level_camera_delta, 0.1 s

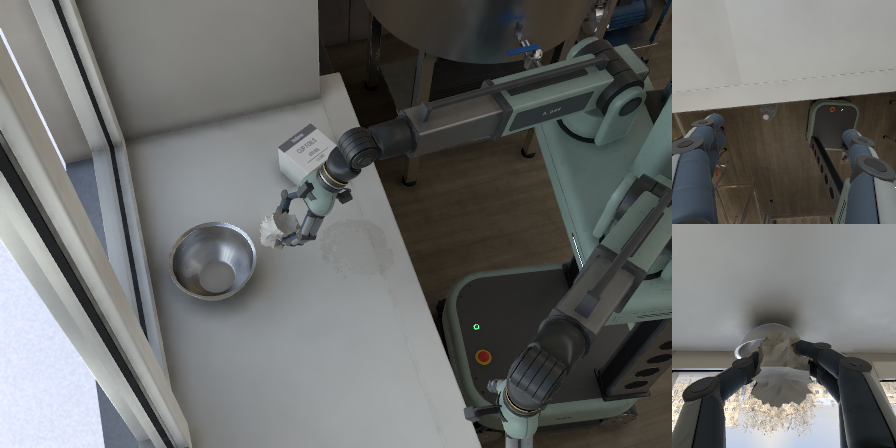R -94 1406 844, -58 78 -25, 40 0 -92, 36, tips 0 -30 146, 12 20 147, -12 25 147. L 276 1297 403, 0 100 0, -13 0 99, 126, tips 0 75 145, 12 -74 147, -12 -74 147. Camera 2535, 0 85 52, 100 0 0

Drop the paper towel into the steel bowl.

R438498487494500514486t500505499i500497499m500495499 L500500500
